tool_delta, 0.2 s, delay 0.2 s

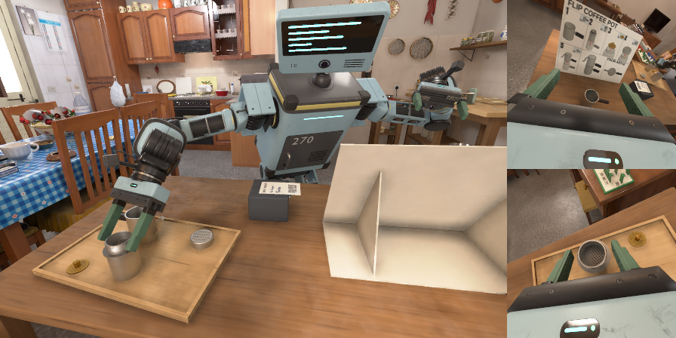R -276 299 397, -30 70 -65, -91 0 42, 70. L 552 124 738, -38 38 -84, -93 -19 32, 110. Base. Camera 389, -1 37 93, 100 3 0

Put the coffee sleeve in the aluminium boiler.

R500500500501500501468 L500500500 B500500500
